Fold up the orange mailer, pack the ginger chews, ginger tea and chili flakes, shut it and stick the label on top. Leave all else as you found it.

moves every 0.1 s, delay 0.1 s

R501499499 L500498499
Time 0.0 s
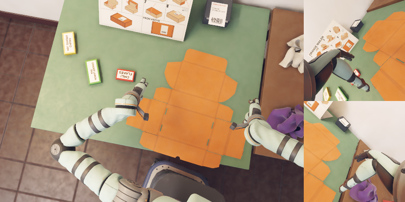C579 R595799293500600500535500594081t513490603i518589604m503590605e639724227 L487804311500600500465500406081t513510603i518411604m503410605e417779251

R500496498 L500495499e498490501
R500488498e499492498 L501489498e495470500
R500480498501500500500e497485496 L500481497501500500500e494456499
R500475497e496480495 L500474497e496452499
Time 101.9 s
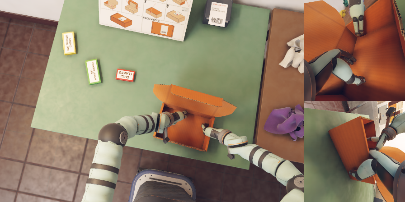C579 R564841282509590543402500519004t510533602i516549604m503549603e619749223 L527842290500600499413500451051t512493604i518429605m503429605e468738261

R501499501t499500500i498500500m500501500 L496489480
R500498499t500499500i499501500 L497491484m500501500
Rt501498500i499502500m500501500 L498496493m500501500
Rt501498500i499502500m500502500
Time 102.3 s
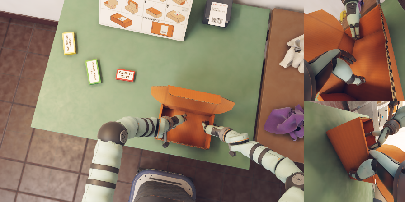C579 R565841284508589544402500517008t509530603i514550604m503551604e618748225 L526839285500600501414500450052t512493604i518429605m503428605e468733262

Rt501493500i499507500m500506500
Rt502487501i501511501m500510501
hold
R500499497t502493501i503505501m500505501
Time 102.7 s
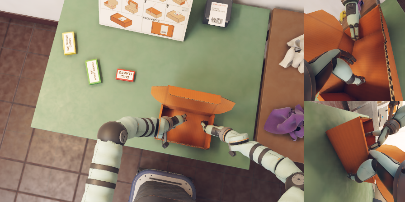C579 R565841284508589544402500517025t511521603i514559605m503559604e618748225 L526839285500600500414500450052t512493604i518429605m503428605e468733262

R500499496t501497501i503502501m500502501 L499499498
hold
hold
R499478499 L499475499
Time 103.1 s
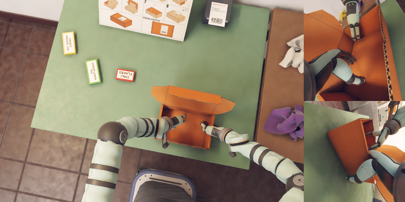C579 R565841283508589544402500517033t512516604i517562606m503562605e618748224 L525839285500600500414500450052t512493604i518429605m503428605e468733262

R499457498t501500500m501501500 L499453499500499500500e503454501
R501449495 L495450498500494500500e502449498
R504451492i501500500 L488457497499489500500t500503500i500498500m500498500e494458497
R512462481 L478468496499485500500t500508500i500492500m500492500e485470498
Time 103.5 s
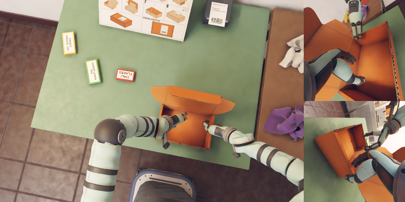C579 R565824282508589545402500517034t513516604i517562606m504563605e623736224 L524822284500600500417501444052t512493604i518429605m503428605e468718262

R521474470 L469481494500482501500t500509500i500491500m500491500e476482500
R527485463e512488485 L464490494500481501500m500494500e468494501
R529493460e525490466 L462495493500481500500e463502501
R532492456e529493455 L461497493500482500500e460506500
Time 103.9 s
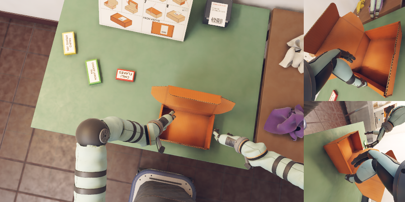C579 R575815270508589545402500517034t513516604i518562606m504563605e631724216 L511815282500600500435500424069t512501604i518420605m503420605e458709261

R531492458 L462495493500482501500e457508497
R530496458 L461497492499481501500e458512495
R530496459 L461497492500481500500e457513492
R529496460 L461498493500481500500e457516489
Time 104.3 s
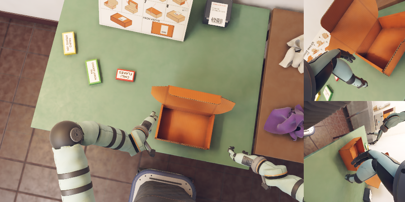C579 R589812252508589545402500517034t513516604i518562606m504563605e643720196 L494814278500600500459500409070t512502604i518420605m503420605e439712259

R527495463 L461497494500481500500e464509488
R516497477 L462497493500482500500e469506487
R505499491 L463497493500482500500e469508485
L462497493500481501500e473506485
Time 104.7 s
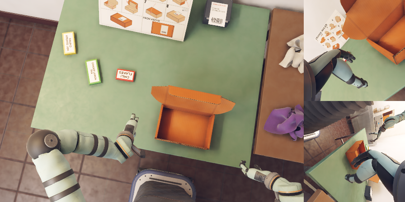C579 R599811240508589545401500517034t513516604i518562606m504563605e646715182 L477812275500600500486500401070t512502604i518420605m503420605e422717254

L461497493500481501500e473505483
R499499500 L462496493500481500500e473504481
L465497493500483500500e478501483
L478498495500489501500e488502490
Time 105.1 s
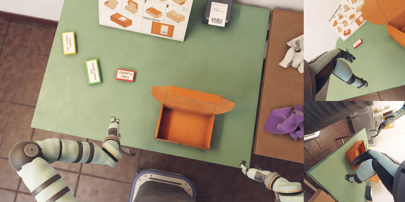C579 R599811240508589544401500517034t513516604i518562606m504563605e646715182 L461811272501600500515500401070t512502604i518420605m503420605e409719245

Le497501498
hold
hold
hold
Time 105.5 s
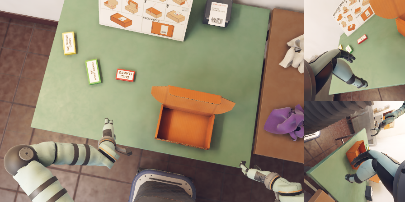C579 R599811240508589544402500517034t513516604i518562606m504563605e646715182 L457811271500600500522500402070t512502604i518420605m503420605e406719243

B500501500
B501506497
B503516490
B505527482
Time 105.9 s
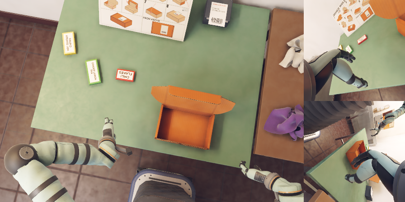C579 R598812240508589544402500518034t513516604i518562606m504563605e645715182 L457811272499600500521500402070t512502604i518420605m503420605e405719243

L494501502500500499500 B506537476
B508546470
B510554466
B511559462
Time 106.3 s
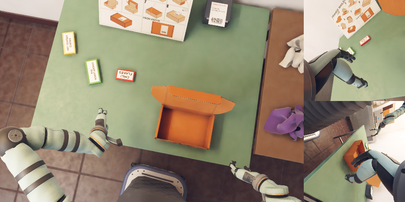C579 R586811239512589543403500526034t513516604i518562606m504563605e631715178 L448811283500600500513500401070t512502604i518420605m503420605e396719256

B512563459
B512564459
L500499499 B512563459
B512560461
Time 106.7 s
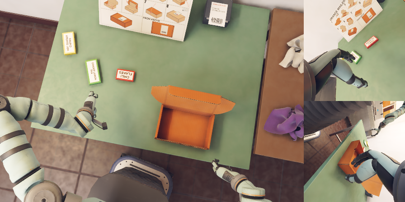C579 R569811240517589542407500537034t513516604i518562606m504563605e606715174 L437811301500600500500500400070t512502604i518420605m503420605e382719280

B511556464
B509550468
B507542473
B505532480
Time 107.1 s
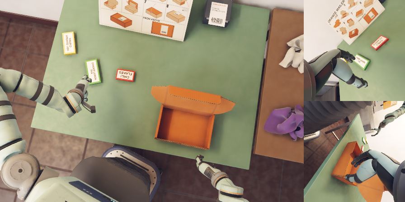C579 R553811243522589539412501547034t513516604i518562606m504563605e583715172 L429812317500600500490500401070t512502604i518420605m503420605e372719303

B504521487
B502509494
hold
hold
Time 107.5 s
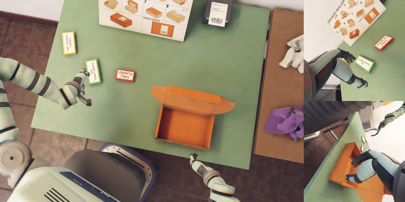C579 R549811244523589539413501550034t513516604i518562606m504563605e574715172 L427812322500600500486500401070t512502604i518420605m503420605e369719313

hold
hold
hold
hold
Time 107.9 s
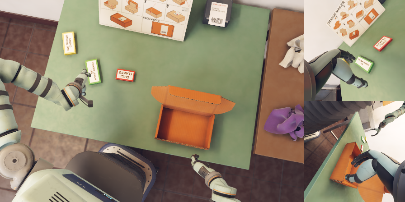C579 R550811243523589539413500550034t513516604i518562606m504563605e574715173 L428811322500600500486500401070t512502604i518420605m503420605e369719312

hold
hold
L517504508
L533510518
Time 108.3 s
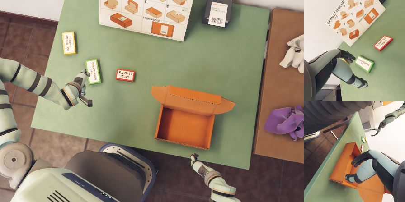C579 R549811244523589539413500550034t513516604i518562606m504563605e574715173 L428812322500600500487500401070t512502604i518420605m503420605e369719312

L540512521
L540512522e540511509
L540512521e539510507
L539511521e537512504
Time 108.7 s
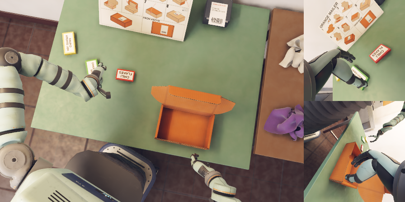C579 R550811244523589539413500550034t513516604i518562606m504563605e574715173 L445818332499600499487499401070t512502604i518420605m503420605e385724317

L539511521501501499500
L537510519
L522506511
L507501504
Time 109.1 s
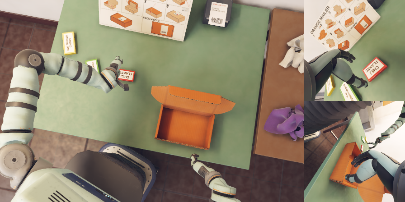C579 R550811244523589539413500550034t513516604i518562606m504563605e574715172 L461823341499600500486499401070t512502604i518420605m503420605e400730318

hold
hold
hold
hold
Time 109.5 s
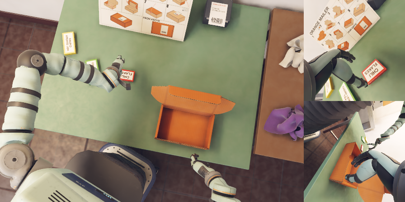C579 R549811244523589539413500550034t513516604i518562606m504563605e574715172 L462823342500600500486500401070t512502604i518420605m503420605e402731318

L499498500
L499498501
hold
hold
hold
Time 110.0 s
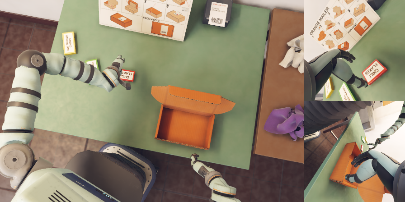C579 R550811244523589539413500550034t513516604i518562606m504563605e574715173 L462823342500600500486500401070t512502604i518420605m503420605e401731318

L505512499
L510526499500499500500
L509532499e519525494
L505532499
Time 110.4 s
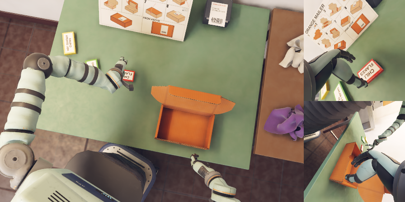C579 R549811244523589539413500550034t513516604i518562606m504563605e574715173 L465831342500600500487500401070t512502604i518420605m503420605e405736318

L501529499
L499524499
L498512500
L498503499
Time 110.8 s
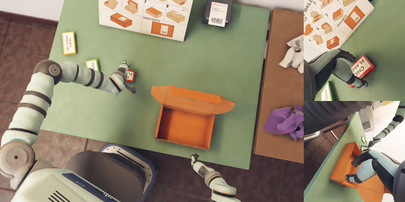C579 R550811244523589539413500550034t513516604i518562606m504563605e574715172 L466843342500600500487500401070t512502604i518420605m503420605e410746315

hold
Lt500496500i500504500m500503500
Lt500494500i500506500m500505500
Lt500494500i500506500m500505500
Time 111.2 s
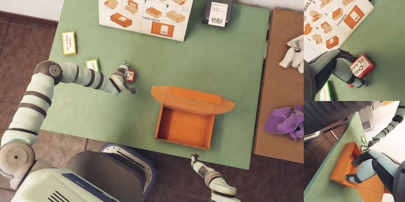C579 R550811244523589539413500550034t513516604i518562606m504563605e574715173 L466843342500600500487500401066t512500604i518422605m503421605e410747315

Lt500494500i500506500m500505500
Lt500494500i500506500m500505500
Lt500494500i500506500m500505500
Lt500495500i500505500m500505500
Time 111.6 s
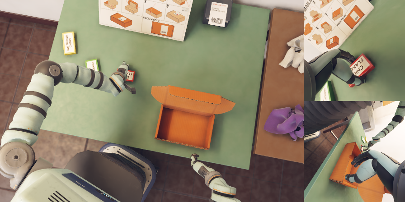C579 R550811244523589539413500550034t513516604i518562606m504563605e574715173 L466843342500600500487500401052t513493604i518429605m503428605e410747315

Lt500500501i500501500m500505500
Lm500502500
Lt501490500i500506500m500502500
Lt501479497i499512499m500504499
Lt502472494i499516497m500507498
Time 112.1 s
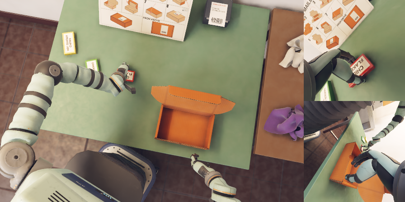C579 R550811244523589539413500550034t513516604i518562606m504563605e574715173 L466843342500600500487500401048t513492605i518431605m503431606e410747315

Lm500508498
Li500518497m500510498
hold
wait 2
L499475500500501500500
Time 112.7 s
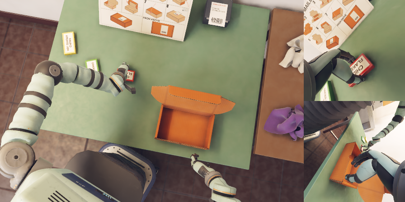C579 R550811244523589539413500550034t513516604i518562606m504563605e574715173 L466843342500600500487500401046t513490604i518432605m503431605e410747315

L499452500500503500500e490463510
L499447499500510500500e486457509
L500450496500516500500e483460506
L501456485500519500500
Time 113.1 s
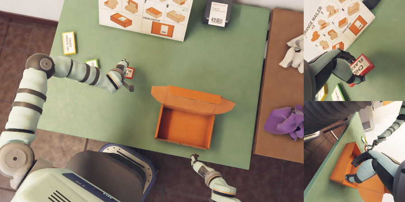C579 R550811244522589539413500550034t513516604i518562606m504563605e574715172 L466828342500600501479501402046t513490604i518432605m503431605e405735318

L501466472499519500500
L503480462499519500500
L504491455500520500500
L504497452500520500500
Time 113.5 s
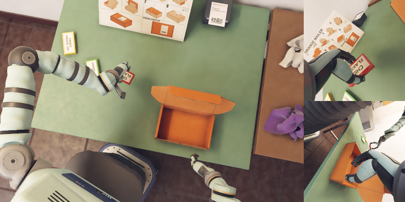C579 R549811244523589539413500550034t513516604i518562606m504563605e574715172 L467814331500600501453501412046t513490604i518432605m503431605e398724318

L504499451499519500500e505501500
L504499450499519500500e509501500
L504499451499519500500
L507499452499519500500
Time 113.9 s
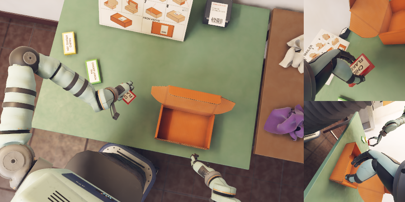C579 R550811244523589539413500550034t513516604i518562606m504563605e574715173 L470814310500600501429501429046t513490604i518432605m503431605e399724318

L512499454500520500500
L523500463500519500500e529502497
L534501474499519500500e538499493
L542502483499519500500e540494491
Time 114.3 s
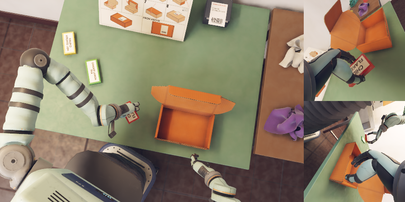C579 R549811244523589539413500550034t513516604i518562606m504563605e574715173 L476814292500600501412500453046t513490604i518432605m503431605e408727318

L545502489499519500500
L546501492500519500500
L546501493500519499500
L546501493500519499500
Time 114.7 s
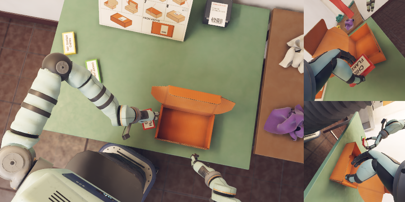C579 R550811244523589539413500550034t513516604i518562606m504563605e574715173 L496816286499600500402499480046t513490604i518432605m503431605e426724313

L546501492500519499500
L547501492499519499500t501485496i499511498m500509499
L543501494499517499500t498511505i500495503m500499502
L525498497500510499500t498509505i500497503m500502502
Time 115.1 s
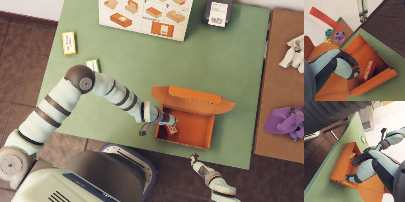C579 R550811244523589539413500550034t513516604i518562606m504563605e574715173 L517818283499600500400499509006t514465599i517450602m503442603e446720301

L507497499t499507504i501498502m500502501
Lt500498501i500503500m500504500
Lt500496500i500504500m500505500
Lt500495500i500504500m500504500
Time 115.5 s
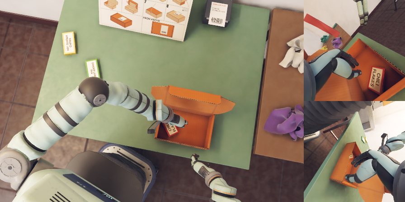C579 R550811244523589539413500550034t513516604i518562606m504563605e574715173 L524818282499600500402499518013t513472604i518448605m503444605e454718294

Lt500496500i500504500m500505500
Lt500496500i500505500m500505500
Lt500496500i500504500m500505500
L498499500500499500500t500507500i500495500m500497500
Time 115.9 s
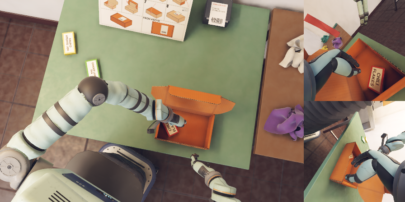C579 R550811244523589539413500550034t513516604i518562606m504563605e574715173 L524818282500600500402500518003t513467604i518453605m503450605e454719294

L495503500500495500500t500513500i500488500m500490500
L494506499500491500500t500518500i500483500m500486500
L494507499500489499500t500519500i500481500m500483500
L494507499500489499500t500519500i500481500m500483500
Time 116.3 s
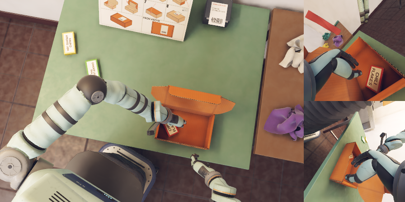C579 R550811244523589539413500550034t513516604i518562606m504563605e574715173 L523819282499600500401499511021t513477605i518444605m503443605e452721296

L495507499500490500500t500516500i500485500m500485500
L496508498500490500500
L496508498500489500500
L496508499501489500500
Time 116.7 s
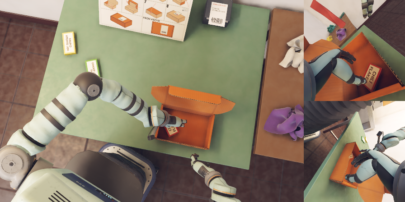C579 R550811244523589539413500550034t513516604i518562606m504563605e574715173 L521823282500600500400500495060t513497605i518424606m503424605e448729300

L496508499501490499500
L497508499500490499500
L497508500500490500500
L498509500500490500500
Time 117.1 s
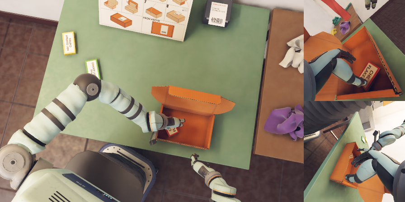C579 R550811244523589539413500550034t513516604i518562606m504563605e574715173 L520827281500600500402500479063t513499605i518423605m503423605e445736301

L498509499500490499500
L499508499500490499500
L499508499500489500500e504511493
L498507499501490500500t500501500i500498500m500498500e505508493
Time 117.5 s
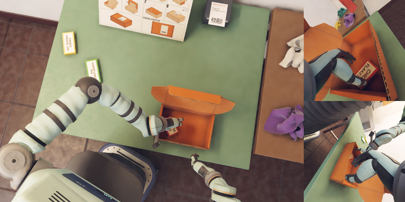C579 R550811244523589539413500550034t513516604i518562606m504563605e574715173 L520832282500600500407500464063t513499605i518423605m503423605e445743300

Le502505496
L499502500
L499508500
L498516500
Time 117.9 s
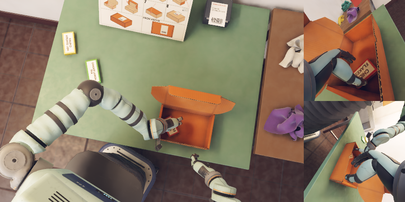C579 R550811244523589539413500550034t513516604i518562606m504563605e574715173 L520834281500600500410500456066t513500605i518421605m503421605e446745298

L498518500
L499515499
L499507499
hold
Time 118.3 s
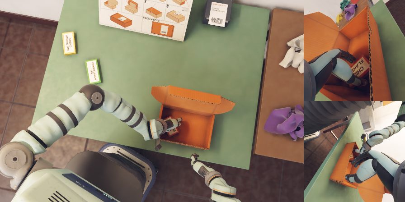C579 R550811244523589539413500550034t513516604i518562606m504563605e574715173 L520842281500600500410500456066t513500605i518421605m503421605e446752296

hold
Lt500497500i500503500m500504500
Lt500496500i500504500m500505500
Lt500496500i500504500m500505500
Lt500496500i500504500m500505500
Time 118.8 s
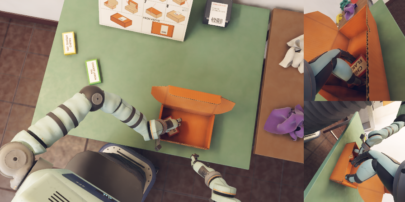C579 R550811244523589539413500550034t513516604i518562606m504563605e574715173 L520843281500600500410500456061t513498605i518424605m503424605e446752295

Lt500496500i500504500m500505500
Lt500496500i500504500m500505500
Lt500496500i500505500m500505500
Lt500496500i500505500m500502500
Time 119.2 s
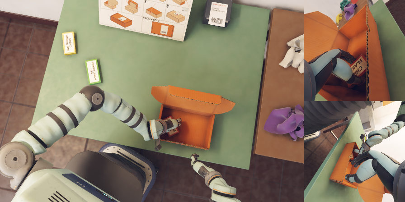C579 R550811244523589539413500550034t513516604i518562606m504563605e574715173 L520843281500600500410500456051t513493605i518429605m503430605e446752295

Lt500501500i500505500m500499500
Lt500495500i500503500m500502500
Lt500485499i500508499m500506499
Lt501474496i500514498m500509498
Lt502474495i499515497
